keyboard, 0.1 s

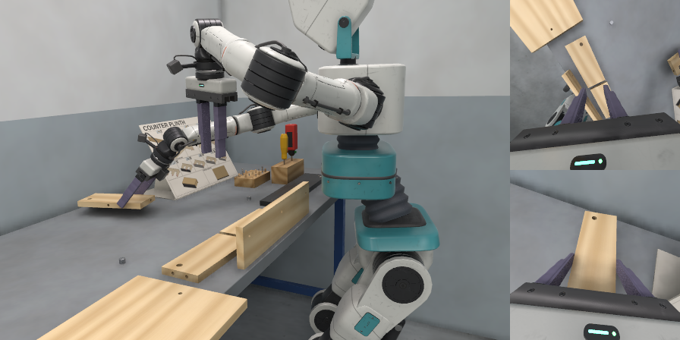R -416 370 1313, -64 75 14, 22 0 97, 100. L -102 161 967, -2 99 11, -69 -9 72, 42. Base. Camera 420, -1 21 98, 100 3 0

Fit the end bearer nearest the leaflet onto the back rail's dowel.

R> d11 r15 s2 k2 q1 x10 L> a6 r6 w16 i3 e2 j1
